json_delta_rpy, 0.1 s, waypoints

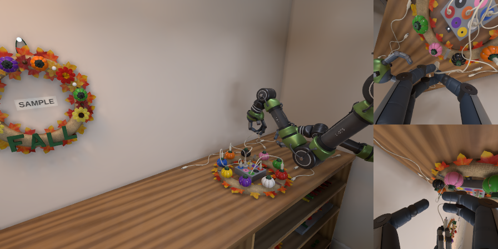R 570 25 139, 59 60 -54, -81 45 -38, 22, tips 0 -20 129, 12 19 130, -12 19 130. L 594 164 224, 2 -38 -92, 70 67 -26, 0, tips 0 5 143, 12 -9 147, -12 1 143. Base. Camera -89 1071 630, 81 -50 -31, -53 -85 -3

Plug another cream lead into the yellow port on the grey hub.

{"right": {"position": {"x": -30.3, "y": -5.1, "z": -13.4}, "rotation": {"roll": -10.3, "pitch": 7.5, "yaw": 2.8}, "thumb": {"thumb_x": 0.0, "thumb_y": -0.8, "thumb_z": -0.2}, "index": {"index_x": 0.0, "index_y": 1.2, "index_z": 0.2}, "middle": {"middle_x": 0.0, "middle_y": -0.7, "middle_z": 0.3}}, "left": {"position": {"x": -44.0, "y": 36.2, "z": -0.9}, "rotation": {"roll": 1.4, "pitch": -0.2, "yaw": -2.0}, "thumb": {"thumb_x": 0.0, "thumb_y": -21.5, "thumb_z": -13.2}, "index": {"index_x": 0.0, "index_y": 22.6, "index_z": -11.5}, "middle": {"middle_x": 0.0, "middle_y": 9.3, "middle_z": -5.5}}, "base": {"forward": -0.1, "left": 0.1, "turn_left": -0.1}}
